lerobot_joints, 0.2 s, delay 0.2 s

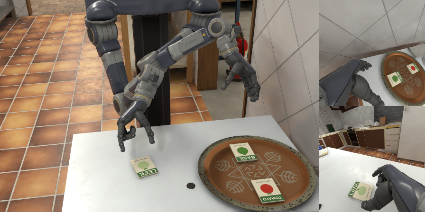R joints -25 36 1 93 -44 -90 99, 609 -120 55, 68 18 -71, 26 -97 0, 53, tips 15 0 124, 15 93 126, 6 43 74, -10 40 66, -22 39 59. L joints -54 72 61 123 114 90 -132, 481 238 130, 63 -35 -69, -11 -92 37, 96, tips 15 12 123, 21 -106 124, 4 -106 125, -13 -107 122, -28 -104 102. Torso joints 401. Camera 1493 -139 698, -86 9 -50, 12 99 -3
{"right_j1.pos": -25.2, "right_j2.pos": 36.1, "right_j3.pos": 0.8, "right_j4.pos": 93.0, "right_j5.pos": -43.7, "right_j6.pos": -89.8, "right_j7.pos": 98.9, "right_grip.pos": 55, "right_thumb_x.pos": 14.7, "right_thumb_y.pos": 0.1, "right_thumb_z.pos": 124.1, "right_index_x.pos": 14.6, "right_index_y.pos": 93.4, "right_index_z.pos": 125.7, "right_middle_x.pos": 6.3, "right_middle_y.pos": 43.2, "right_middle_z.pos": 74.1, "right_ring_x.pos": -9.9, "right_ring_y.pos": 40.0, "right_ring_z.pos": 65.7, "right_little_x.pos": -21.5, "right_little_y.pos": 39.3, "right_little_z.pos": 59.2, "left_j1.pos": -54.3, "left_j2.pos": 72.5, "left_j3.pos": 61.4, "left_j4.pos": 122.8, "left_j5.pos": 113.8, "left_j6.pos": 90.2, "left_j7.pos": -132.2, "left_grip.pos": 100, "left_thumb_x.pos": 15.0, "left_thumb_y.pos": 12.0, "left_thumb_z.pos": 123.1, "left_index_x.pos": 21.1, "left_index_y.pos": -105.6, "left_index_z.pos": 124.2, "left_middle_x.pos": 3.9, "left_middle_y.pos": -106.2, "left_middle_z.pos": 125.3, "left_ring_x.pos": -12.6, "left_ring_y.pos": -106.9, "left_ring_z.pos": 121.5, "left_little_x.pos": -28.1, "left_little_y.pos": -104.4, "left_little_z.pos": 102.2, "t1.pos": 400.6}

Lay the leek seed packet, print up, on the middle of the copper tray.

{"right_j1.pos": -24.5, "right_j2.pos": 38.8, "right_j3.pos": 1.1, "right_j4.pos": 83.0, "right_j5.pos": -43.6, "right_j6.pos": -83.9, "right_j7.pos": 103.4, "right_grip.pos": 55, "right_thumb_x.pos": 14.8, "right_thumb_y.pos": 0.2, "right_thumb_z.pos": 124.1, "right_index_x.pos": 14.7, "right_index_y.pos": 93.4, "right_index_z.pos": 125.7, "right_middle_x.pos": 6.3, "right_middle_y.pos": 43.2, "right_middle_z.pos": 73.7, "right_ring_x.pos": -9.9, "right_ring_y.pos": 39.9, "right_ring_z.pos": 65.7, "right_little_x.pos": -21.1, "right_little_y.pos": 39.2, "right_little_z.pos": 58.4, "left_j1.pos": -54.3, "left_j2.pos": 72.5, "left_j3.pos": 61.4, "left_j4.pos": 122.9, "left_j5.pos": 113.8, "left_j6.pos": 90.2, "left_j7.pos": -132.2, "left_grip.pos": 100, "left_thumb_x.pos": 15.0, "left_thumb_y.pos": 12.0, "left_thumb_z.pos": 123.1, "left_index_x.pos": 21.1, "left_index_y.pos": -105.6, "left_index_z.pos": 124.2, "left_middle_x.pos": 3.9, "left_middle_y.pos": -106.2, "left_middle_z.pos": 125.3, "left_ring_x.pos": -12.6, "left_ring_y.pos": -106.9, "left_ring_z.pos": 121.5, "left_little_x.pos": -28.1, "left_little_y.pos": -104.4, "left_little_z.pos": 102.2, "t1.pos": 400.6}
